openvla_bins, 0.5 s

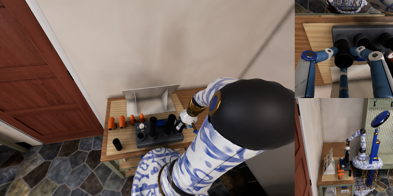R 208 168 658, -10 65 76, -93 -33 16, 34, tips 0 -23 145, 19 12 145, -25 14 147. Base. Camera 779, 0 -69 -73

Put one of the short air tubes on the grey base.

126 131 139 127 128 128 34 128 127 129 132 131 131 126 130 129 128 128 128
